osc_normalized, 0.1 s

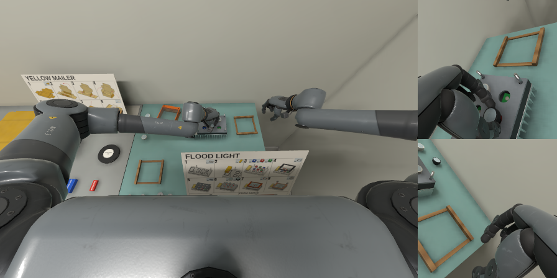R 553 -303 127, 1 -1 -100, 91 41 0, 22, tips 17 20 123, 26 73 125, 6 44 75, -13 40 66. L 524 -16 75, 0 0 -100, -77 63 0, 10, tips 17 -28 123, 25 -64 125, 6 -45 64, -14 -43 57. Base. Head 0 62. Camera 115 0 686, 47 0 -88, 0 -100 0

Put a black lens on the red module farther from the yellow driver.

[0.000, 0.000, 0.000, 0.000, 0.000, 0.000, 0.53, 0.000, 0.000, 0.000, 0.000, 0.000, 0.000, 0.000, 0.000, 0.000, 0.000, 0.000, 0.000, 0.002, 0.001, -0.011, 0.000, 0.000, 0.000, 1.00, 0.000, 0.000, 0.000, 0.000, 0.000, 0.000, 0.000, 0.000, 0.000, 0.000, 0.000, 0.000, 0.000, 0.000, 0.000, 0.000, 0.000]
